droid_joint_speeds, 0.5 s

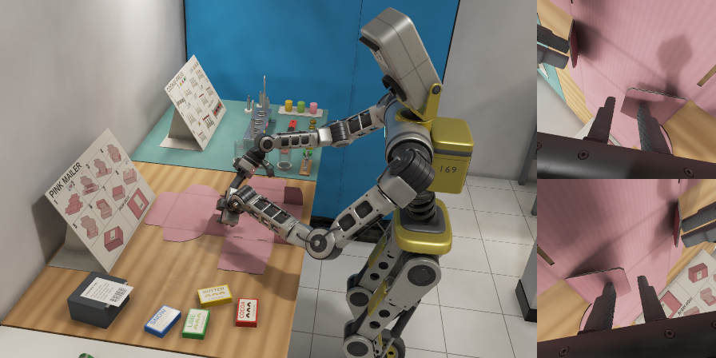R joints 42 27 -45 75 62 -51 33, 597 -106 57, 47 52 -71, -1 81 59, 30. L joints 40 14 -40 73 47 -55 39, 596 34 55, 48 -51 -72, -1 81 -58, 30. Torso joints 443. Base. Camera 234 1461 1099, 12 -84 -52, -99 -16 3

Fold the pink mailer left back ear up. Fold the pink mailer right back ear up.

[-0.01, -0.07, -0.08, -0.11, -0.01, 0.12, -0.02, 0.73, -0.02, -0.08, -0.03, -0.13, -0.03, 0.11, -0.04, 0.73, 0.000, -0.001, 0.000, 0.000]
